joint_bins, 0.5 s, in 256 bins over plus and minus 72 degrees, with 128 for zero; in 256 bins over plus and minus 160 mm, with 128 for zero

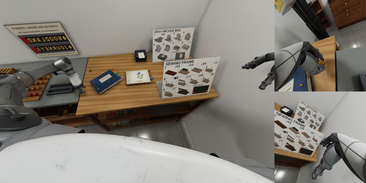R joints 6 136 -28 134 73 -18 61, 488 -465 1254, 0 0 -100, 100 0 0, 104, tips 9 -10 133, 25 112 135, 7 113 135, -11 113 131. L joints 33 69 -55 55 -69 94 32, 462 532 927, 0 -1 -100, 68 74 -1, 14, tips 16 -35 133, 26 -65 135, 6 -66 134, -11 -46 60. Torso joints 880. Base. Head 9 57. Camera 123 12 1565, 53 9 -84, 16 -99 0

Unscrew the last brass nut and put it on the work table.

128 128 128 128 128 128 128 255 128 128 128 128 128 128 128 128 128 128 128 128 128 122 126 120 125 126 123 0 128 129 129 128 128 128 128 128 129 128 128 128 128 128 128 128 128 128
